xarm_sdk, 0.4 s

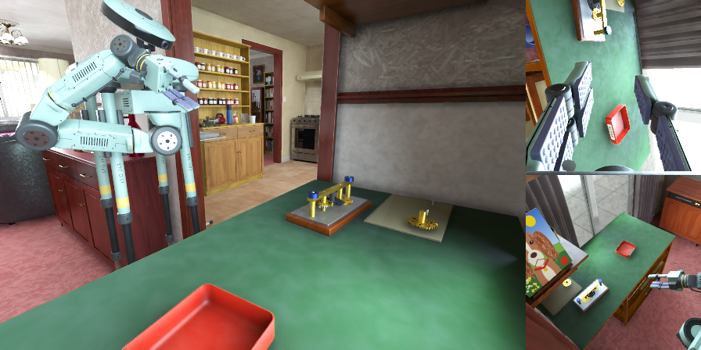R 524 -58 1113, 80 30 -52, 57 -10 82, 40. Base. Camera 1164 -444 1083, -67 70 -25, 72 69 -1
arm.set_servo_cartesian([524.0, -57.6, 1113.5, 122.4, -14.4, 101.3])
arm.set_gripper_position(283)
base.move(0.0, 0.0, 0.0)

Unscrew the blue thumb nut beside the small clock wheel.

arm.set_servo_cartesian([524.2, -57.4, 1113.4, 122.5, -14.4, 101.3])
base.move(56.5, 10.0, 0.0)
